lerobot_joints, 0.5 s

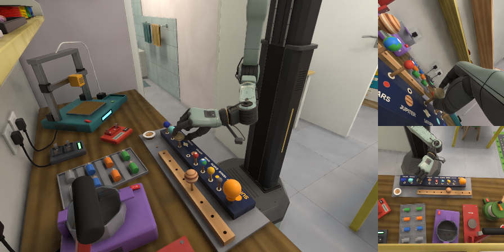R joints -54 -8 97 -81 -76 69, 500 172 89, 57 -45 -69, 77 -1 64, 16, tips 19 32 149, 20 82 150, 8 53 82, -13 50 72. Torso joints 694. Camera 711 796 520, -32 -80 -51, -92 38 -2
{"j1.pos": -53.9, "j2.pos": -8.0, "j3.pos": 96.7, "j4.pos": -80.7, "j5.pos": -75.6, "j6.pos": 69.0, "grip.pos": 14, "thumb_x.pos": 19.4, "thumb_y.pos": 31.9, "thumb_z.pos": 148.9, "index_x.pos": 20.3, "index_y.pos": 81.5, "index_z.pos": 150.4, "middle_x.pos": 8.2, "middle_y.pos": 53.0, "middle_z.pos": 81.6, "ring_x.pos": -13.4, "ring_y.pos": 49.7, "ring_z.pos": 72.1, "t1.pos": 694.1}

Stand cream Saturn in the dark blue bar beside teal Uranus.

{"j1.pos": -53.9, "j2.pos": -7.9, "j3.pos": 96.3, "j4.pos": -80.7, "j5.pos": -75.5, "j6.pos": 69.3, "grip.pos": 14, "thumb_x.pos": 19.4, "thumb_y.pos": 30.8, "thumb_z.pos": 148.9, "index_x.pos": 20.3, "index_y.pos": 82.6, "index_z.pos": 150.4, "middle_x.pos": 8.1, "middle_y.pos": 52.6, "middle_z.pos": 81.8, "ring_x.pos": -13.4, "ring_y.pos": 49.6, "ring_z.pos": 72.4, "t1.pos": 694.1}
